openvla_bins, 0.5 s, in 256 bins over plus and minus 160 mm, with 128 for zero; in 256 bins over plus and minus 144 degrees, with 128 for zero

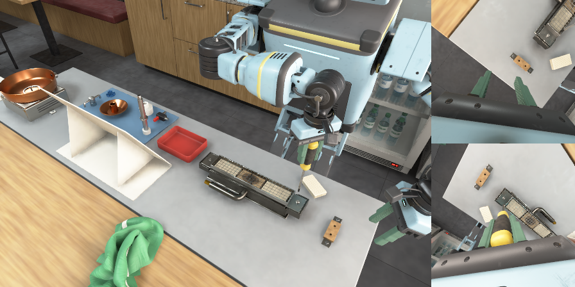R 245 35 815, 2 74 67, -95 22 -22, 29. L 390 206 736, -36 65 67, 15 -67 73, 51. Base. Camera 802, -1 -74 -67

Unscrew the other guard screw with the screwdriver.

126 101 148 129 143 142 1 128 128 128 128 128 128 117 128 128 128
